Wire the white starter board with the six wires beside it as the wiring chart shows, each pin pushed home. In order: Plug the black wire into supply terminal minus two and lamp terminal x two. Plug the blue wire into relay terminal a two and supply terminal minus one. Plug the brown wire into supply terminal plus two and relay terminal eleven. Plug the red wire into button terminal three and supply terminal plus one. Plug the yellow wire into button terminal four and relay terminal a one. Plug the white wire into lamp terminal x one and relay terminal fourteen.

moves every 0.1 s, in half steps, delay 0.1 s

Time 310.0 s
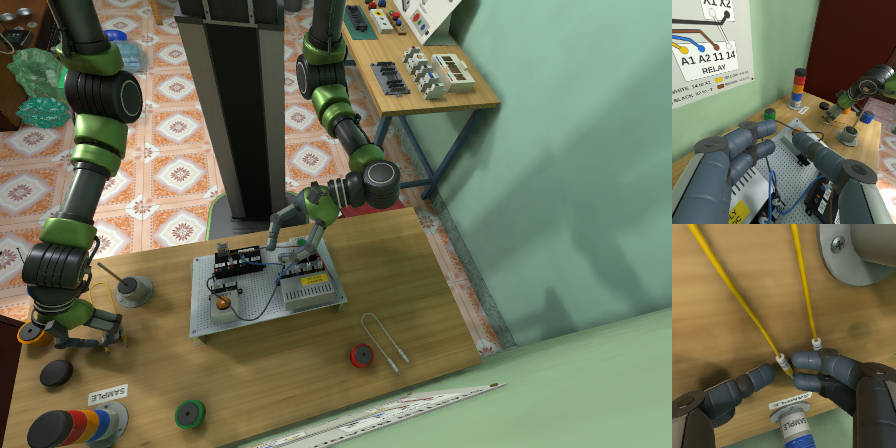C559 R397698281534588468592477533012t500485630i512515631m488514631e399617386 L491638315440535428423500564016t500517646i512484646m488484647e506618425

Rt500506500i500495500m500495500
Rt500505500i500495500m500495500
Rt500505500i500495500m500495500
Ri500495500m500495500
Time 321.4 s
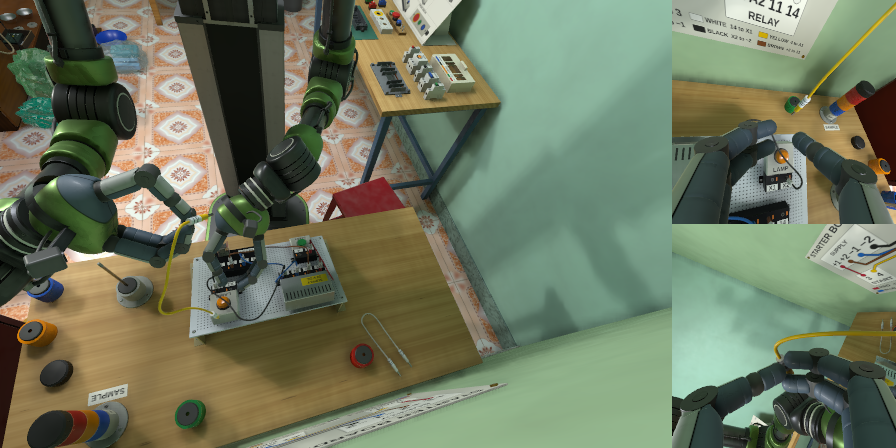C559 R469582298599508510497589454000t500493630i512509631m488505630e404611368 L471639300489566426404474490016t500517646i512484646m488484647e512618428

R499498503 L467500459518470508500
L475500452512478505500
L482502450508486502500
L491502457
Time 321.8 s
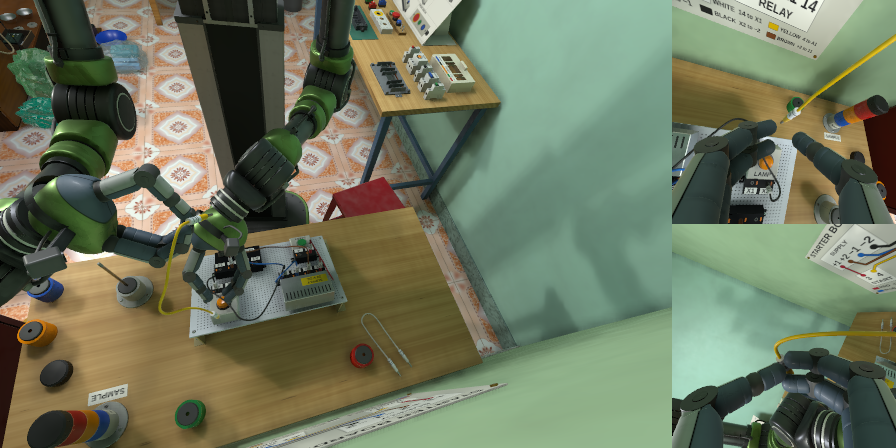C559 R469582298599508510497589454000t500493630i512509631m488505630e404611368 L466640293498573432408472473016t500517646i512484646m488484647e511619418

L496502470503498501500
L500502484
hold
hold
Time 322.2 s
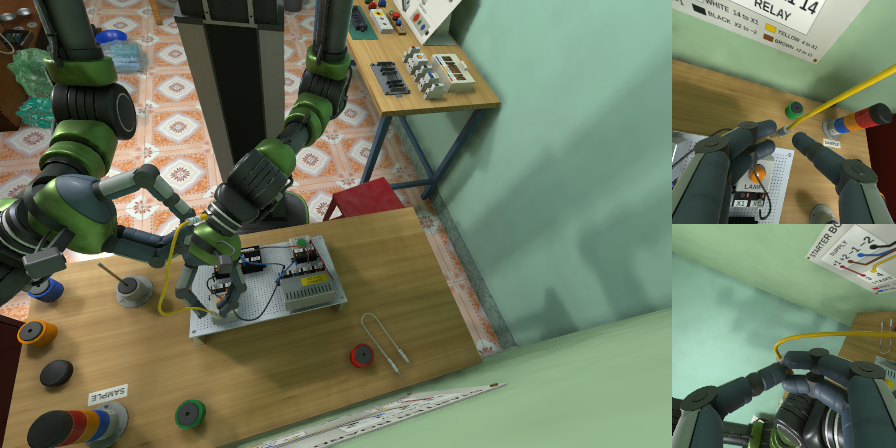C559 R469582298599508510497589454000t500493630i512509631m488505630e404611368 L465640288499574433409472471016t500517646i512484646m488484647e509619411

hold
L500498500
L502500499
L502500499498498501500
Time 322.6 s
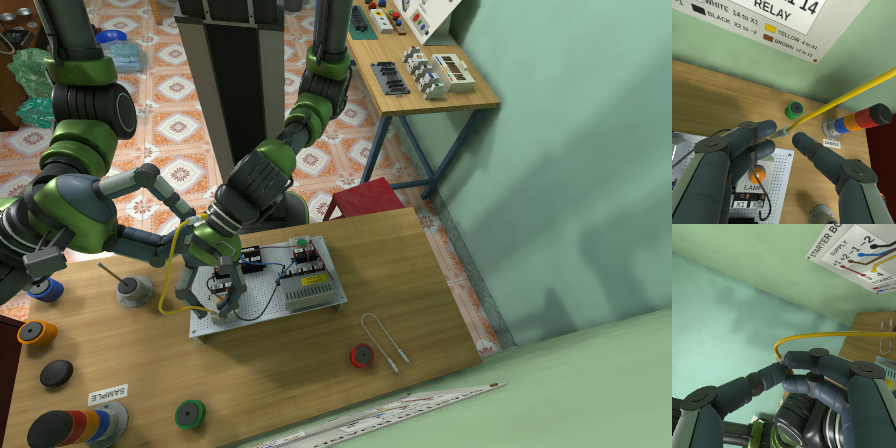C559 R469582298599508510497589454000t500493630i512509631m488505630e404611368 L465640287499574433409472471016t500517646i512484646m488484647e509619411

L502500499
hold
L501500502500500500500
hold
Lt500495500i500505500m500505500
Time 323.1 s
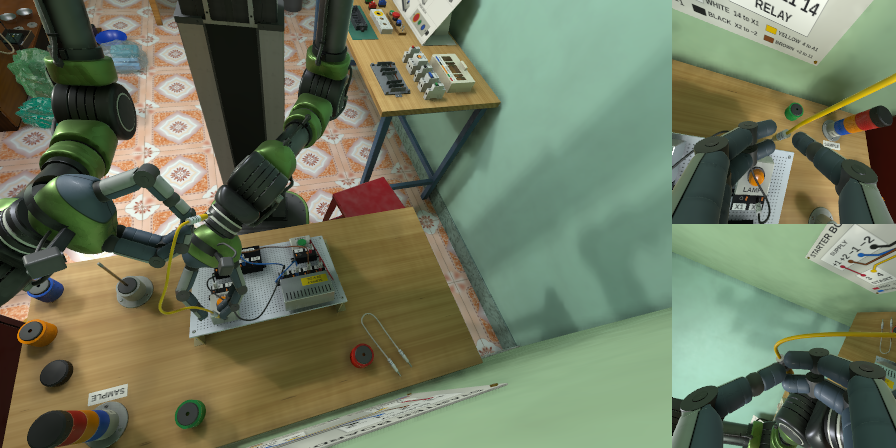C559 R469582298599508510497589454000t500493630i512509631m488505630e404611368 L465641287499574433409472470016t500517646i512484646m488484647e509619411

hold
Lt500495500m500506500
Lt500495500i500505500m500506500
Lt500495500i500505500m500506500
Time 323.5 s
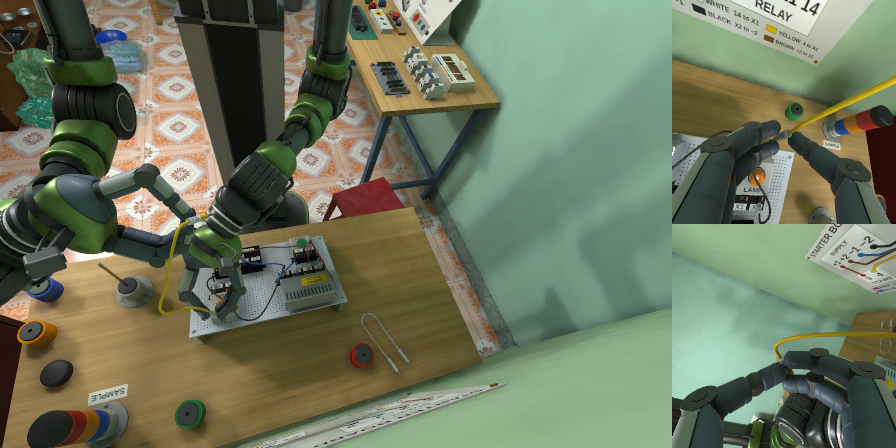C559 R469582298599508510497589454000t500493630i512509631m488505630e404611368 L465641287499574433409472470007t500512646i512488646m488489647e509619411

Lt500495500i500505500m500506500
Lt500499499i500501499m500501499
Lt500493496i500506497m500505497
Lt500486492i500512494m500509494
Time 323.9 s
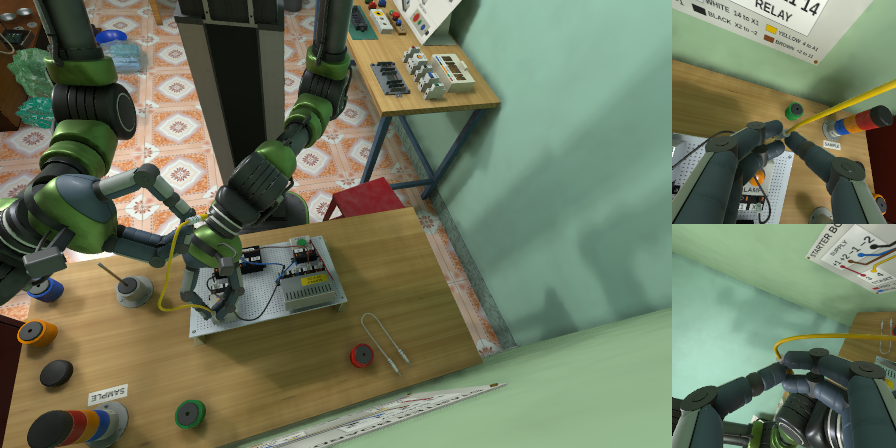C559 R469582298599508510497589454000t500493630i512509631m488505630e404611368 L465641287499574433409472470000t500509646i512490647m488494646e509619411

Lt500482491i500515493m500512494
Lt500485492
Lt500487493i500516492
Li500517492
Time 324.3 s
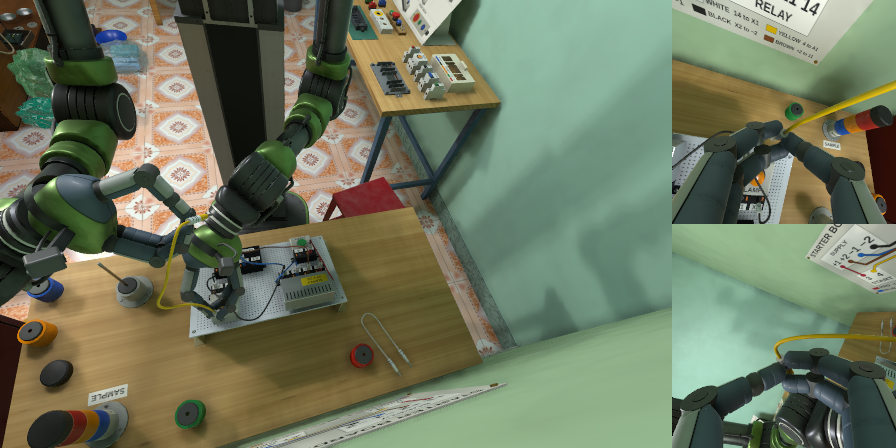C559 R469582298599508510497589454000t500493630i512509631m488505630e404611368 L465641287499574433409472470000t500505643i512490647m488499644e509619411

hold
Lt500487494
hold
R501500502 L502496503
R509508495496502500500 L511490510502500503500
R519518484492506502500 L523482519505500509500
